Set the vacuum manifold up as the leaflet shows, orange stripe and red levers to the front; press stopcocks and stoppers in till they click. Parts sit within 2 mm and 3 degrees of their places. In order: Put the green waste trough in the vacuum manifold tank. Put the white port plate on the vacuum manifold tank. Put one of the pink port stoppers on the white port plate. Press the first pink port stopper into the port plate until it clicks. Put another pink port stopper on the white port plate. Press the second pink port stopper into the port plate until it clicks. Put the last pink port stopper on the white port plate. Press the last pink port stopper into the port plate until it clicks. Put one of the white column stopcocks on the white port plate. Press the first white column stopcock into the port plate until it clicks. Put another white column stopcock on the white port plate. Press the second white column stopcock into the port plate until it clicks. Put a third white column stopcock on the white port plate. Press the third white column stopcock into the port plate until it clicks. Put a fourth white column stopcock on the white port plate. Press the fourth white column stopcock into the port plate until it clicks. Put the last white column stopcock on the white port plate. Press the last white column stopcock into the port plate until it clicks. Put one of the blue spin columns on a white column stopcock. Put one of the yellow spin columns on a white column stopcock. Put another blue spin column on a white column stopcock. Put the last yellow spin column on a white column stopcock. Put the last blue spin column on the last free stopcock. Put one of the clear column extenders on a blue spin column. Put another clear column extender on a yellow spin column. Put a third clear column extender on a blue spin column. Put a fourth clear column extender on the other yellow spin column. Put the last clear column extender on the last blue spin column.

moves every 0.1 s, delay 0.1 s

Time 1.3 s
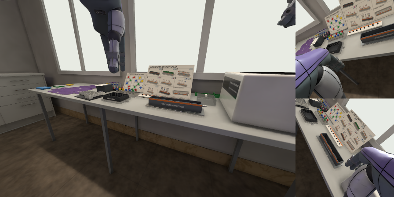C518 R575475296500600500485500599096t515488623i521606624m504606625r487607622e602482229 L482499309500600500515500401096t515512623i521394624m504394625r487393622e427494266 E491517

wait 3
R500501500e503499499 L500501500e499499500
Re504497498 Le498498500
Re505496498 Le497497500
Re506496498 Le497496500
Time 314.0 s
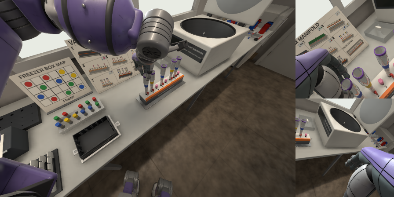C555 R598532275500600500520500598096t515488623i521606624m504606625r487607622e623538209 L497571331502600501540501409028t515473625i524430625m506431625r490458556e432510308 E512554

Li500496500m500495500r500501505
Lt500504500r500501506
Lr500501505
hold
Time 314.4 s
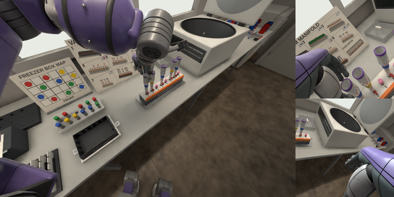C555 R598532275500600500520500598096t515488623i521606624m504606625r487607622e623538209 L497571331502600502540501409039t515480625i524426625m506426625r490460563e432510308 E512554

L500498500r500500502
L499487500r500500501
L497475501r500500501
L487467503
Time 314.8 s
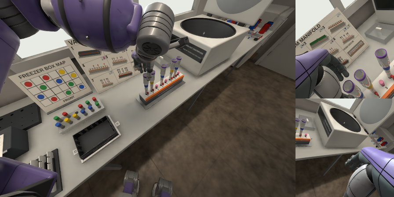C555 R598532275500600500520500598096t515488623i521606624m504606625r487607622e622538209 L496566331502600502540501409039t515480625i523426625m506426625r490460566e431507307 E512554

L476463506e476483487
L466460507e467483482
L463461507e466486480
L467468507
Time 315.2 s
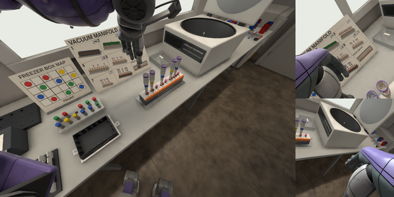C555 R598531275500600500520500598096t515488623i521606624m504606625r487607622e623537209 L484549334502600502540501409039t515480625i524426625m506426625r490460566e418501300 E512554

L478478505
L489490503
hold
hold
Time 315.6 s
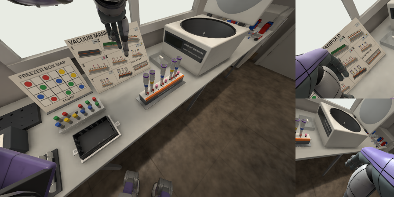C555 R598531275500600500520500598096t515488623i521606624m504606625r487607622e623537209 L478543335502600501540500409039t515480625i524426625m506426625r490460566e412500296 E512554

hold
hold
hold
hold
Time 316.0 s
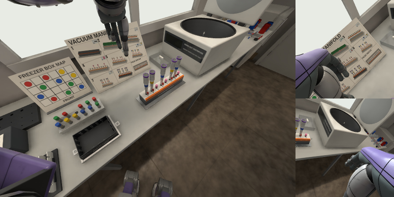C555 R598531275500600500520500598096t515488623i521606624m504606625r487607622e623537209 L478543335502600502540501409039t515480625i524426625m506426625r490460566e413500296 E512554

hold
hold
hold
hold
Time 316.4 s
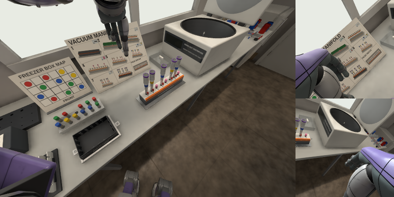C555 R598531275500600500520500598096t515488623i521606624m504606625r487607622e623537209 L478543335502600502540501409039t515480625i524426625m506426625r490460566e413500297 E512554

done
